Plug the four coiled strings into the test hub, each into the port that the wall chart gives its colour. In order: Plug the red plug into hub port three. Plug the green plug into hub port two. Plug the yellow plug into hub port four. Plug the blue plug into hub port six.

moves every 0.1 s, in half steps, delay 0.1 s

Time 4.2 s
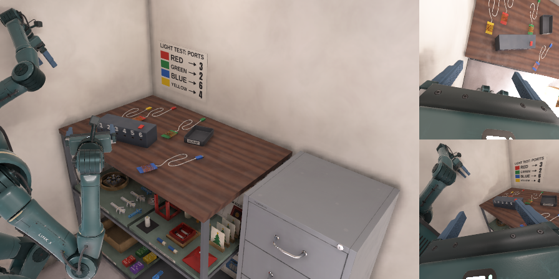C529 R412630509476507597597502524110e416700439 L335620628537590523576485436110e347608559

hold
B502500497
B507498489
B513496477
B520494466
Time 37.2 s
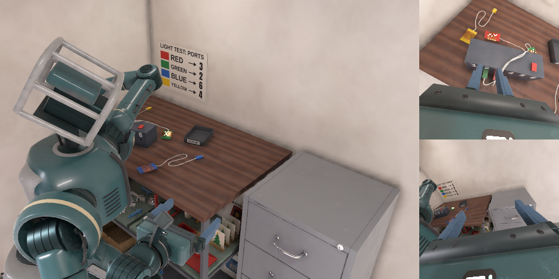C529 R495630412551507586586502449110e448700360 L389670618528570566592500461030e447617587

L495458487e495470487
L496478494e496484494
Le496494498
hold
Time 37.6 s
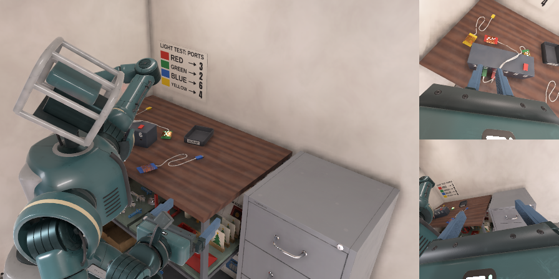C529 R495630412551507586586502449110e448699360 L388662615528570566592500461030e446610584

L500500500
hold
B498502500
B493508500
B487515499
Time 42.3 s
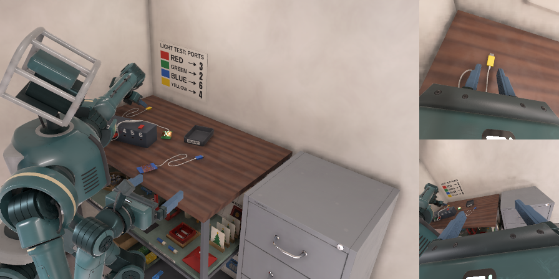C529 R474630435551507586586502448110e427700384 L418697703544571555578500437036e425625614

L516512517500502500500
L526522524
L531526528
L523526522
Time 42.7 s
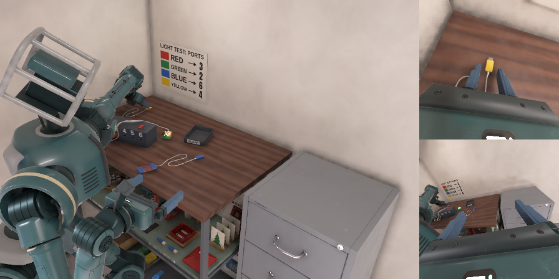C529 R474630435551507586586502448110e427700384 L423701707545571554577500436036e424627615

L511522514
L505512507
hold
hold
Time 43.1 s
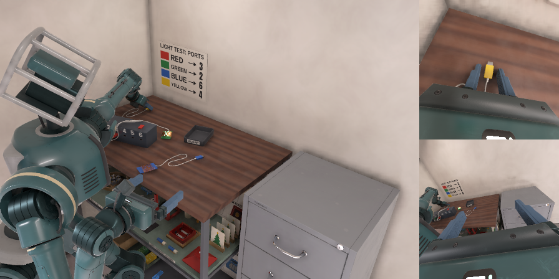C529 R474630435551507586586502448110e427699384 L425704710545571554577500436036e421631616

L500500500500500500464
L500500500
hold
hold
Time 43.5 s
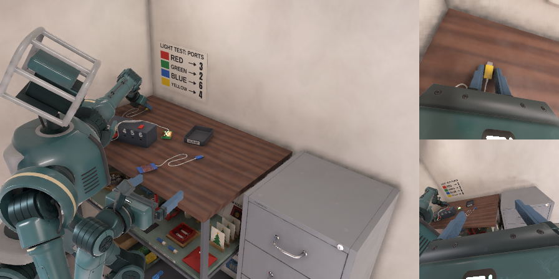C529 R474630435551507586586502448110e427700384 L425704710545571554577500436019e421631616

hold
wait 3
L500490500
L499476497
L498454495
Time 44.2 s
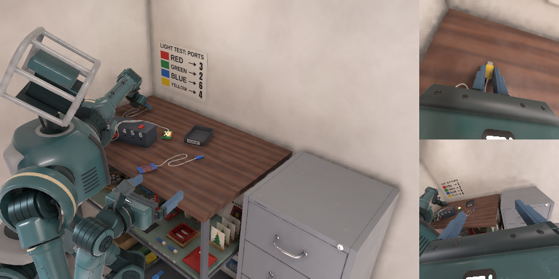C529 R474630435551507586586502448110e427700384 L425704710545571554577500436017e421631616

L496436494
L494420486
L493412474
L491418455
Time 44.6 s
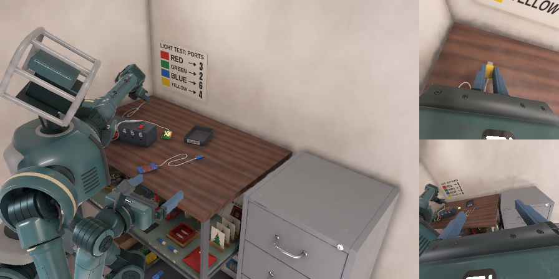C529 R474630435551507586586502448110e427700384 L424690708545571554577500436017e426624613

L488432438500498500500
L487450422500494500500
L486468411500492500500
L484482405498492499500
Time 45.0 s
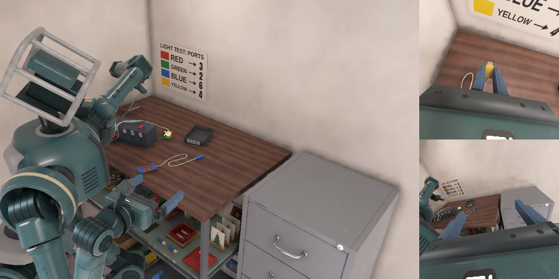C529 R474630435551507586586502448110e427699384 L421675695543571556579500438017e436612604

L485490404498492499500e533458447
L485494404499492502500e531462446
L486494406499492502500
L488496416497494501500
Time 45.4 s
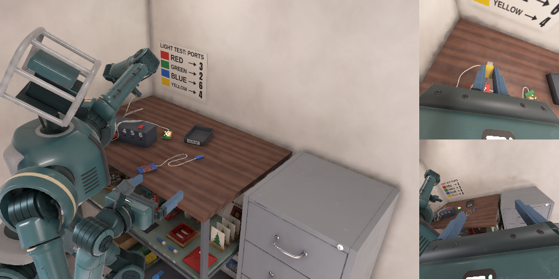C529 R474630435551507586586502448110e427699383 L418671674540570559583500444017e444603592

L490498433497494501500
L492502456
L496504476
L498504490
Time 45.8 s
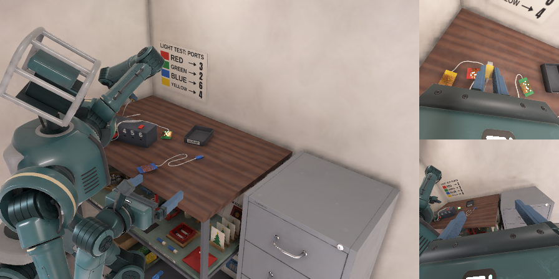C529 R474630435551507586586502448110e427699384 L415670659537571561585500448017e449599584

hold
hold
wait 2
L501500503 B500499500
L500500504 B501498500
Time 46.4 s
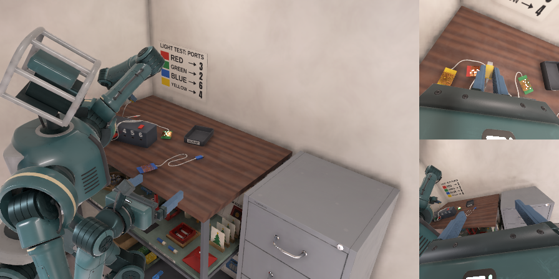C529 R474630435551507586586502448110e427700384 L415670658537571560585500448017e449599583

L499500506 B501497500
L498500508 B501496500
L497500510 B501494500
L497498514 B501493500
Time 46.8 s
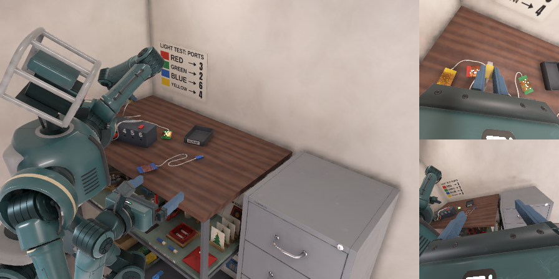C529 R474630434551507586586502448110e427700382 L415670658537571560585500448017e449599583

L498498517 B501492500
L497500519 B501491500
L497500519 B502490501
L497500521 B502489501
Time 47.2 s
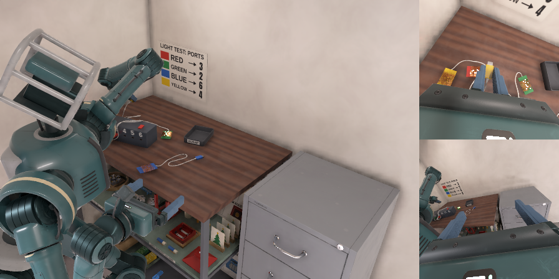C529 R475630430551507586586502448110e428700379 L415670658537571560585500448017e448600582

L495500524 B502488500
L496500527 B502487500
L496500527 B503486500
L496500527 B503486500
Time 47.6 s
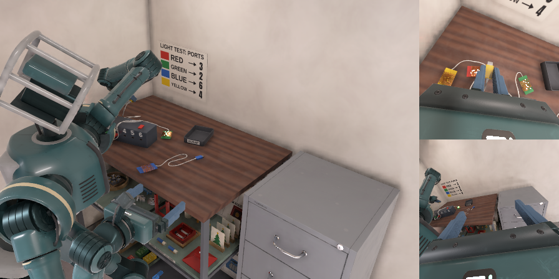C529 R476630424551507586586502449110e429700373 L415670658537571560585500448017e447602580

L495498529 B503486500
L496500531 B502485501
L496500531e483502516 B502484501
L494498530 B503484500
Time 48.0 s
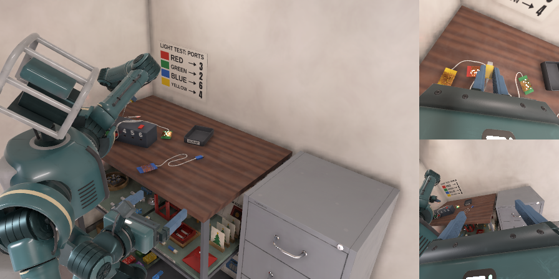C529 R477630418551507586586502449110e430700367 L415670658537571560585500448017e445604577

L494498530 B503484500
L496500531 B503484500
L495500533 B503484501
L495500533 B503484501
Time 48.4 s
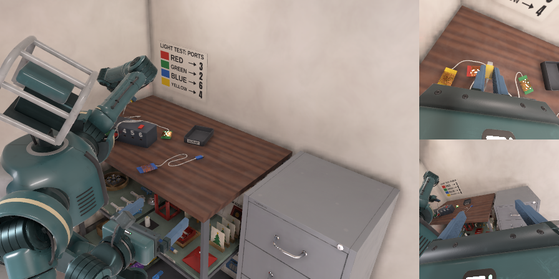C529 R478630411551507586586502449110e431700360 L415670658537571560585500448017e443605574

L495500533 B503484500
L496500531 B503484500
L495500529 B503484500
L495500529 B502485500
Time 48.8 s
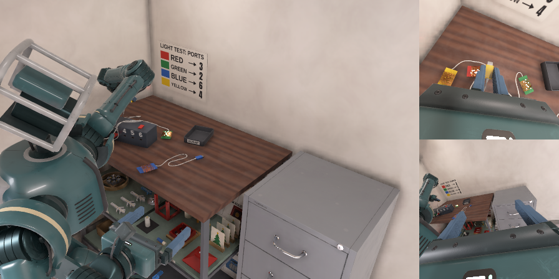C529 R479630404551507586586502449110e432700353 L415670658536571560585500448017e441608571

L495500529 B502486501
L496500527 B502487501
L497500525 B502487500
L496498522 B502488500
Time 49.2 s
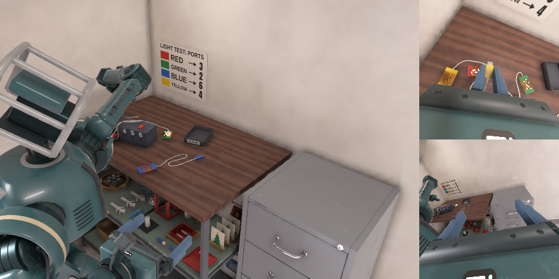C529 R480630398551507586586502449110e434699347 L414670658536571560585500448017e438610568

L497498521 B502489500
L497502521 B502490500
L497500519 B502491500
L497500514 B502492500
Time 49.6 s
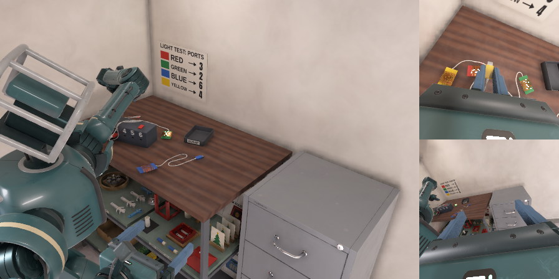C529 R481630393551507586586502449110e434699341 L414670658536571560585500448017e436613565

L498500513 B501494500
L499500511 B501495501
L497500510 B501496501
L499500506 B500497500
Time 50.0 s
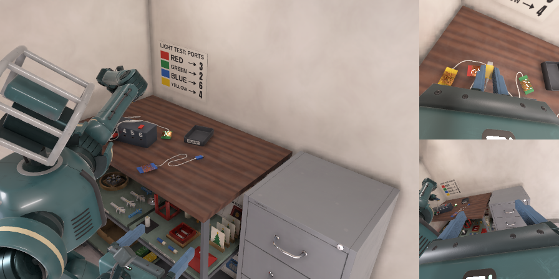C529 R482630390551507586586502449110e435699339 L414670658536571560586500448017e435614564

B500498499
L499500502
hold
hold
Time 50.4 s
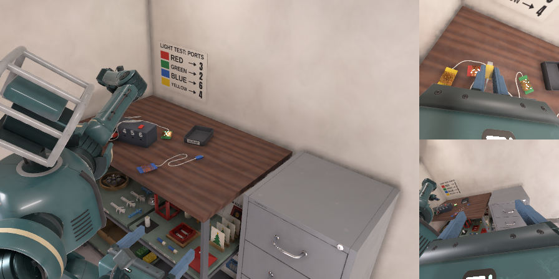C529 R482630389551507586586502449110e435699338 L414670658536571560586500448017e435615563

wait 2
L499500488
L496498476500498500500
L493494454500496500500
L490494433500494500500
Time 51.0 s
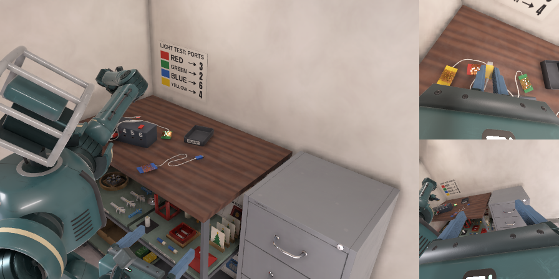C529 R482630390551507586586502449110e435699338 L414670656536571561586500449017e436613562

L489492414500492500500
L488492403498492499500
L487492400498492499500
L487496400500490500500
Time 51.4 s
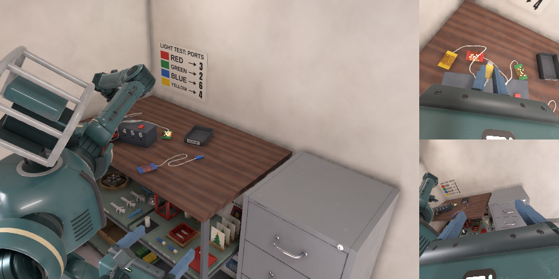C529 R482630389551507586586502449110e435699338 L411668638533570563589500454017e445606553

L487506404499490502500
L488520407497492501500
L490538426498496499500
L491556446e497502505
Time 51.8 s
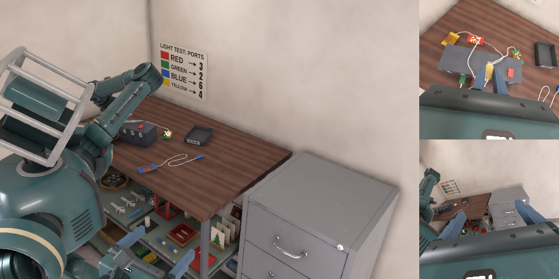C529 R482630389551507586586502449110e435699338 L409670616528571565592500460017e452601544

L493570468e489512522
L497576483e485522531
L497574492e483526534
L497568496e482526533
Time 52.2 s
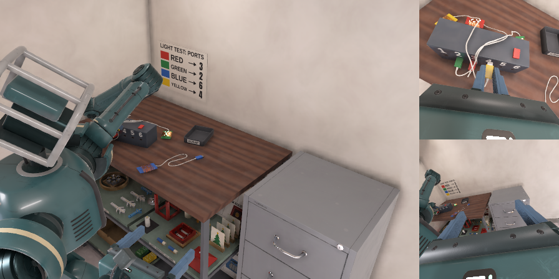C529 R482630389551507586586502449110e435700338 L408684608528571565592500461017e450604548

L498552499
L500532500
L502514501
L503504504
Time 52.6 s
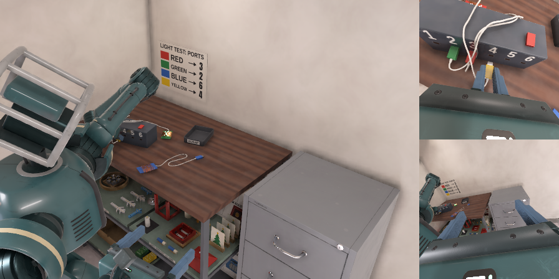C529 R482630389551507586586502449110e435700337 L407696608528571565592500461017e447609553

hold
L501500503
hold
hold
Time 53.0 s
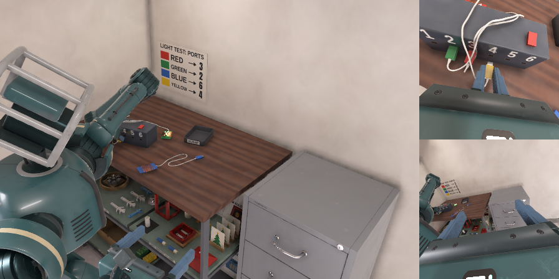C529 R482630389551507586586502449110e435700337 L408696608528571565592500461017e447609554

hold
L504498511
L506496521
L506498521
L506500516
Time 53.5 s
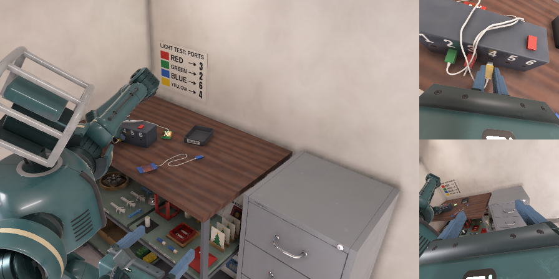C529 R482630389551507586586502449110e435700337 L408696611528571565592500461017e447609554

L506500514
L507500517
L508500520
L510500520
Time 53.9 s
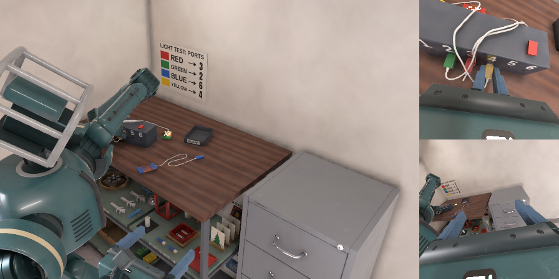C529 R482630389551506586586502449110e435700337 L409696613528572564592500461017e447609553

L509500522
hold
L503500508
L500500500
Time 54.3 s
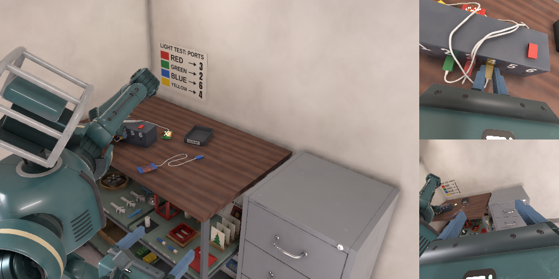C529 R482630389551506586586502449110e435700337 L410696614528572564592500461017e447609553

L499500497
hold
hold
L500500500500500500513
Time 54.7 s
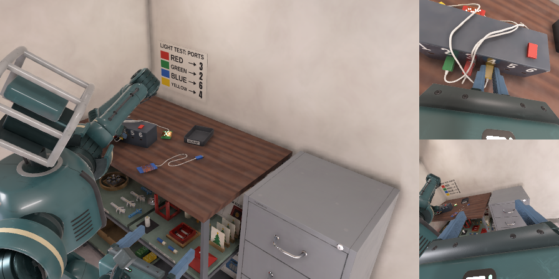C529 R482630390551507586586502449110e435700338 L410696614528571565592500461017e447610554

hold
hold
hold
L499494497
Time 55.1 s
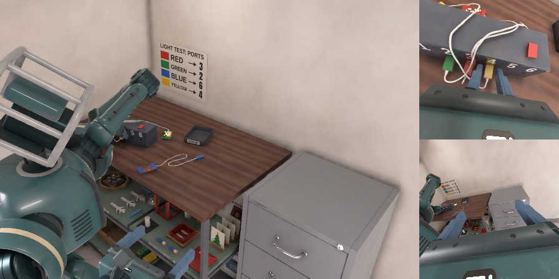C529 R482630389551507586586502449110e435700337 L410696614528571565592500461030e447610554

L497484496
L502468492e506480483
L510452485e515470469
L526452475500506500506e525470459
